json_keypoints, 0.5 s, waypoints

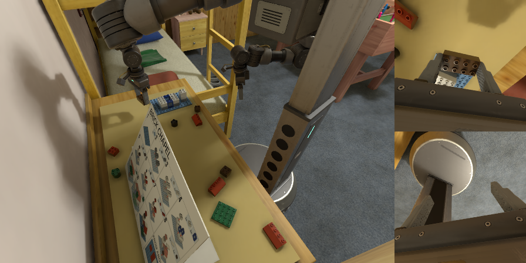R 230 16 21, -11 -14 -98, 67 -74 3, 110. L 425 503 93, 0 1 -100, 100 4 0, 62. Base. Camera -339 788 665, 54 -43 -72, -64 -77 -1
{"right": {"points": [244.1, 32.8, 138.7, 186.6, 64.2, 19.0, 274.1, -31.9, 22.4]}, "left": {"points": [424.7, 502.1, 213.4, 465.8, 504.5, 93.4, 383.5, 500.8, 93.5]}, "base": [0.0, 0.0, 0.000]}

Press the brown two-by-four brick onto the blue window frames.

{"right": {"points": [244.3, 32.6, 138.7, 186.8, 64.0, 19.0, 274.3, -32.1, 22.3]}, "left": {"points": [398.1, 399.4, 213.4, 433.2, 391.8, 93.3, 362.2, 406.5, 93.5]}}
